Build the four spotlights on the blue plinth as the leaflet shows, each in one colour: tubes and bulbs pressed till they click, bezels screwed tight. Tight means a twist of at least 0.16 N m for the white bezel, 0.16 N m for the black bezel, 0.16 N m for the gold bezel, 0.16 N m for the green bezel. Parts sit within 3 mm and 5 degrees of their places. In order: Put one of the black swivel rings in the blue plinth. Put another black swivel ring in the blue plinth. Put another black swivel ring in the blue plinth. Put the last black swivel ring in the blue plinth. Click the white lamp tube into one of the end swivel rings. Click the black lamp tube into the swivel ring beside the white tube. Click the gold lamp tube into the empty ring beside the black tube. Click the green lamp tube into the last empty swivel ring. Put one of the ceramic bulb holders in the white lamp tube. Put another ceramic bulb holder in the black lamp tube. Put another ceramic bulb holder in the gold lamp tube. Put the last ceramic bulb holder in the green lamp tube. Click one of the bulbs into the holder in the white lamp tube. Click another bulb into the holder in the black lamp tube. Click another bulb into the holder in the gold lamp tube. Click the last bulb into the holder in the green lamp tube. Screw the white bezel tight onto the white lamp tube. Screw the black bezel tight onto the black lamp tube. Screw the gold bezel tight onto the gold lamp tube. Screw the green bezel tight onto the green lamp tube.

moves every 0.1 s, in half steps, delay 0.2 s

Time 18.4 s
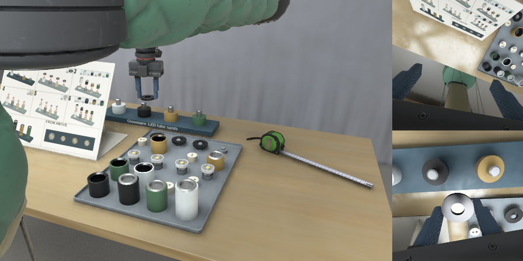C526 R455602527500600499598500482049e529510430 L388513463500600500599500483110e267474435

R409508563502514499500e352542539
R420526556502514499500e349550529
R452534536e385548516
R478532516503504501500e420542510
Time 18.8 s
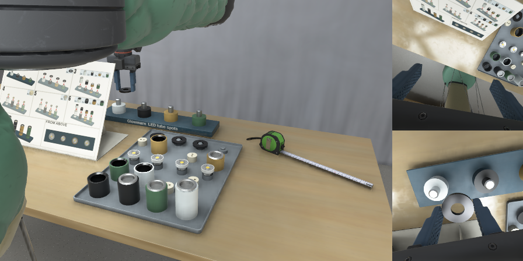C526 R432601543500600499596500471049e501514440 L388513463500600500599500483110e267473435

R499520503
hold
hold
hold
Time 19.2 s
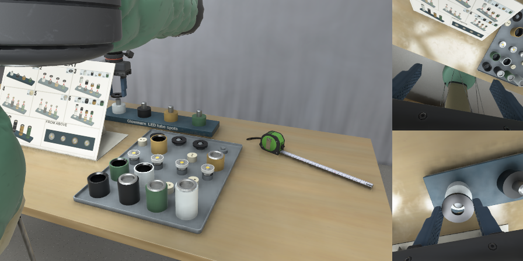C526 R425608549500600500594500467049e489519442 L389513463500600500598500483110e267473436

R499504498
R499512498
R503518497
R505522496
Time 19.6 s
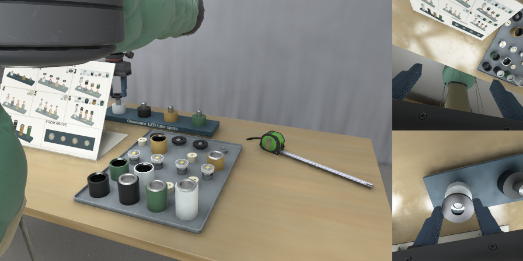C526 R425609549500600500594500467049e489520442 L389513463500600500599500483110e267473436

R505522496
R501526497
R499518498
R500510496
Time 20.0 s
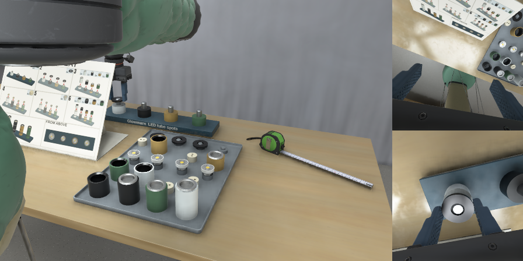C526 R426614549500600500594500467049e487523442 L389513462500600500598500483110e267473436

R500502496
hold
hold
hold
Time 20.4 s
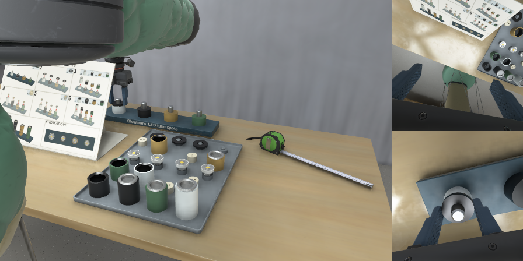C526 R426617549500600500594500467049e487525442 L389513463500600500599500483110e267473436

R502496495
hold
hold
hold
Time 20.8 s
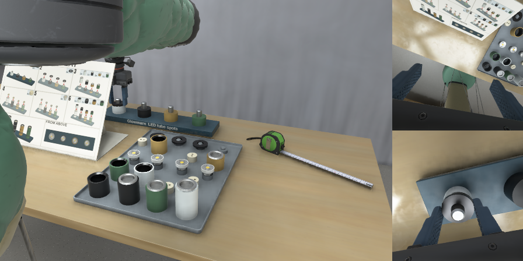C526 R425617549500600500594500467049e487525442 L389513463500600500599500483110e267473436

R503496497500500500513
hold
hold
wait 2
R501482497
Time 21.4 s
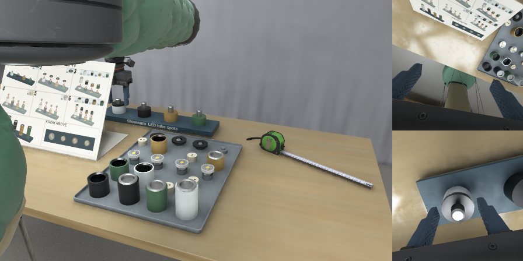C526 R426617549500600500594500467062e487525442 L389513463500600500599500483110e267473436

R499464498
R505434491
R512410482e516460502
R531400465e545446498
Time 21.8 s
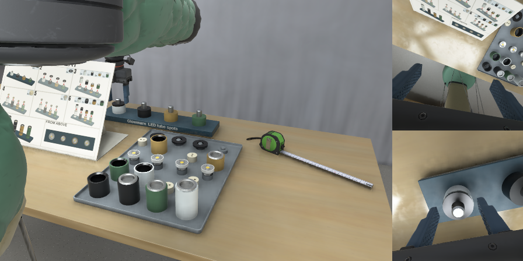C526 R425614549500600500594500467062e488523442 L389513463500600500599500483110e267473436

R546400444500500500503
R560416427
R569430416
R573450412e595474464 Le504506505
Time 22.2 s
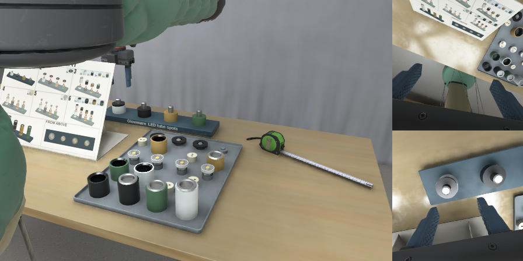C526 R431594542500600501594500467062e504510440 L389513463500600500598500483110e267473436

R576460409e597478457
R580478403e594490451
R582494402e592496446
R579518405
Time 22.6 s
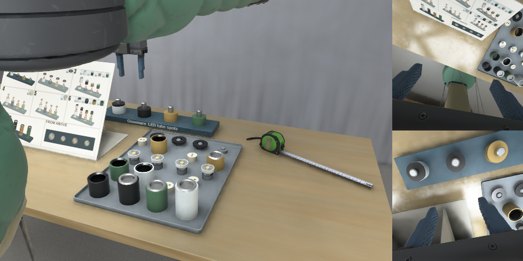C526 R447582523500600501594500467065e530500430 L389513463500600500599500483110e267473435

R574542410
R556568433
R536590456e516546487
R516600480
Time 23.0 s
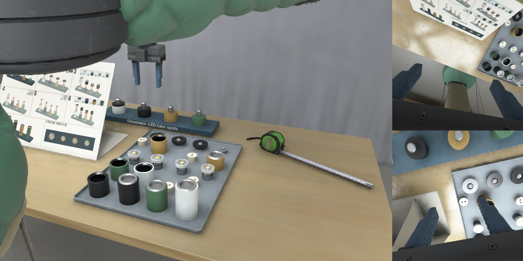C526 R463586503500600501594500467065e551500416 L389513463500600500599500483110e267473435

R505600491
R500578496
R500552496
R501522497e483518512
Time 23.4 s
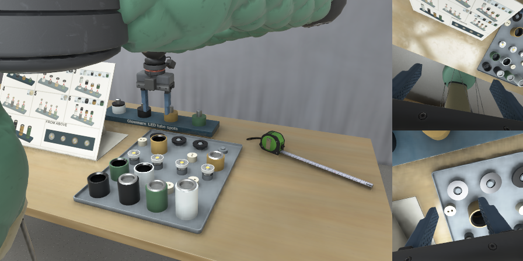C526 R468607498500600500594500467065e554511414 L389513463500600500599500483110e267473435

R501506497
R501496497
hold
hold
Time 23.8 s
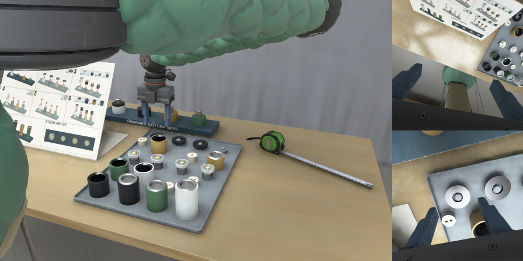C526 R468615498500600500594500467065e553514414 L389513463500600500598500483110e267473435

hold
hold
R503498497
hold
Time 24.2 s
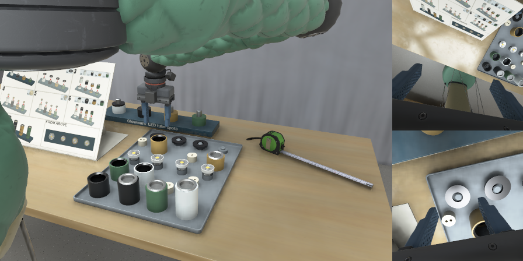C526 R468615498500600500594500467065e553514414 L389513463500600500599500483110e267473435

hold
hold
R501512497
R501528497
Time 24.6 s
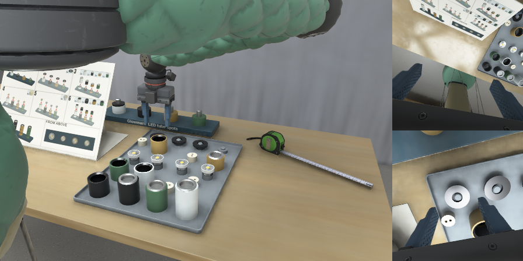C526 R468615498500600500594500467065e553514414 L389513463500600500599500483110e267473435

R499542498
R499544498
R499536498e481524510
R500522496500500500473
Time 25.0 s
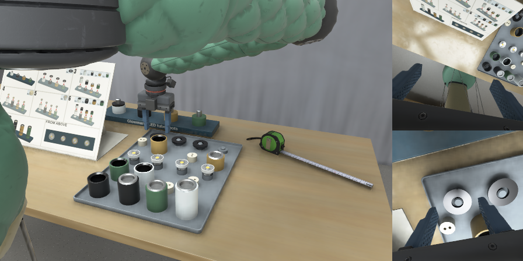C526 R468622498500600500594500467065e552518415 L389513463500600500599500483110e267473435

R500508496
hold
hold
R502494499
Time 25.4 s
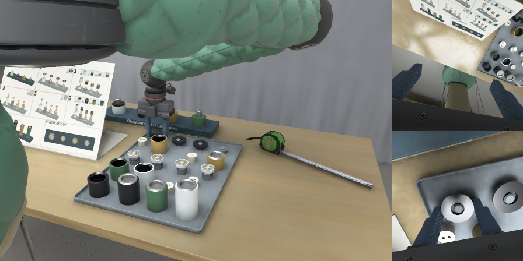C526 R468627498500600499594500467049e550520415 L389513463500600500599500483110e267473435

R502478499
R499458503
R493434520
R483418542e467472529
R473416568e446474542
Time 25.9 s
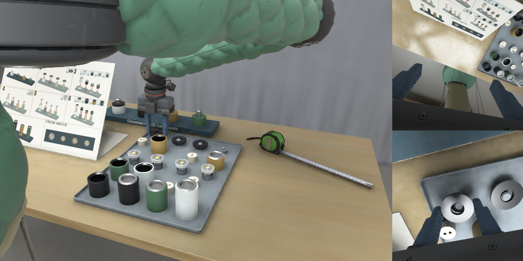C526 R468623498500600500594500467049e551518415 L389513463500600500599500483110e267473435

R466432588e425486554
R460448604e408498559
R456466610e393512561
R461490602e387526557
